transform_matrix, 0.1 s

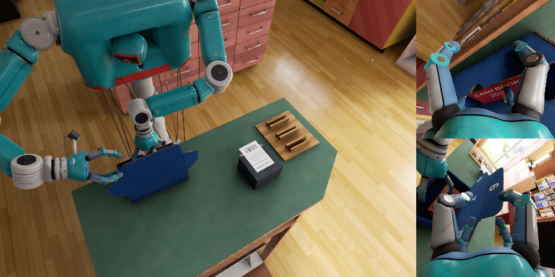R 481 -191 231, 12 94 -33, 99 -9 9, 60, tips 0 -37 123, 36 0 123, 0 37 123, -36 0 123. L 368 -82 34, 19 -4 -98, -23 97 -9, 110, tips 0 62 123, 61 0 123, 0 -62 123, -67 0 122. Base. Camera 954 -132 918, -53 26 -81, 43 90 1
right matrix: -0.056 0.992 0.117 0.481 0.336 -0.092 0.937 -0.191 0.940 0.092 -0.328 0.231; gripper: 0.060; thumb: 0.000 -0.037 0.123; index: 0.036 0.000 0.123; middle: 0.000 0.037 0.123; ring: -0.036 0.000 0.123
left matrix: -0.953 -0.231 0.195 0.368 -0.244 0.969 -0.045 -0.082 -0.178 -0.090 -0.980 0.034; gripper: 0.110; thumb: 0.000 0.062 0.123; index: 0.061 0.000 0.123; middle: 0.000 -0.062 0.123; ring: -0.067 0.000 0.122
base: 0.000 0.000 0.000

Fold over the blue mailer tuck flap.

right matrix: -0.055 0.992 0.117 0.482 0.335 -0.092 0.938 -0.191 0.940 0.091 -0.328 0.231; gripper: 0.061; index: 0.037 0.000 0.123; middle: 0.000 0.038 0.123; ring: -0.037 0.000 0.124
left matrix: -0.959 -0.231 0.163 0.370 -0.241 0.969 -0.050 -0.082 -0.147 -0.087 -0.985 0.028; gripper: 0.109; ring: -0.049 0.000 0.126
